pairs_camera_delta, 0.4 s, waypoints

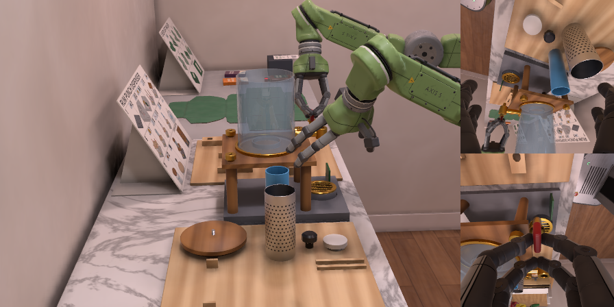R 212 -108 1663, 3 100 -8, 100 -3 -3, 4, tips 19 -10 146, 18 11 146, -18 5 146, -18 -5 146. L 205 -9 1308, -20 59 78, -91 18 -37, 126, tips 19 85 140, 18 -85 140, -18 -85 140, -18 85 140. Base. Camera 697, -4 -94 -35

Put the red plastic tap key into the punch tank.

R: position x=+7 y=-10 z=-90 rotation rx=-0.2 ry=-0.4 rz=-0.3 grip=-4 thumb thumb_x=+0 thumb_y=+16 thumb_z=-8 index index_x=+0 index_y=-24 index_z=-12 middle middle_x=+0 middle_y=-21 middle_z=-12 ring ring_x=+0 ring_y=+22 ring_z=-12 | L: position x=+0 y=+0 z=+0 rotation rx=+0.0 ry=+0.4 rz=+0.4 thumb thumb_x=+0 thumb_y=+0 thumb_z=+1 index index_x=+0 index_y=+0 index_z=+0 middle middle_x=+0 middle_y=+0 middle_z=+0 ring ring_x=+0 ring_y=+1 ring_z=-1 | base forward=+0 left=+0 turn_left=+0.0
